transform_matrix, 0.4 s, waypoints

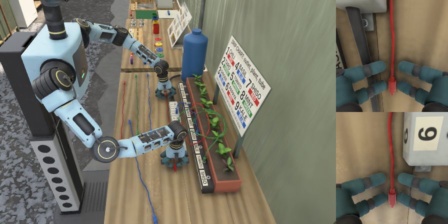R 504 -223 -1, -1 2 -100, 100 -1 -1, 17, tips 19 -16 109, 19 16 109, -19 16 109, -19 -16 109. L 515 300 1, 16 -2 -99, -99 2 -16, 17, tips 19 16 109, 19 -17 109, -19 -17 109, -19 17 109. Base. Camera 376 -958 926, 9 77 -63, 100 -9 3
right matrix: 0.012 1.000 -0.006 0.504 1.000 -0.012 0.018 -0.223 0.018 -0.006 -1.000 -0.001; gripper: 0.017; thumb: 0.019 -0.016 0.109; index: 0.019 0.016 0.109; middle: -0.019 0.016 0.109; ring: -0.019 -0.016 0.109
left matrix: -0.019 -0.986 0.164 0.515 -1.000 0.016 -0.022 0.300 0.020 -0.164 -0.986 0.001; gripper: 0.017; thumb: 0.019 0.016 0.109; index: 0.019 -0.017 0.109; middle: -0.019 -0.017 0.109; ring: -0.019 0.017 0.109
base: 0.000 0.000 0.000

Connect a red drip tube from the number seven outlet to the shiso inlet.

right matrix: 0.015 1.000 -0.004 0.504 1.000 -0.015 0.015 -0.223 0.015 -0.004 -1.000 -0.011; gripper: 0.004; thumb: 0.019 -0.009 0.109; index: 0.019 0.009 0.109; middle: -0.019 0.013 0.109; ring: -0.019 -0.012 0.109
left matrix: -0.020 -0.986 0.168 0.515 -1.000 0.016 -0.022 0.300 0.019 -0.168 -0.986 -0.008; gripper: 0.004; thumb: 0.019 0.009 0.109; index: 0.019 -0.010 0.109; middle: -0.019 -0.012 0.109; ring: -0.019 0.010 0.109
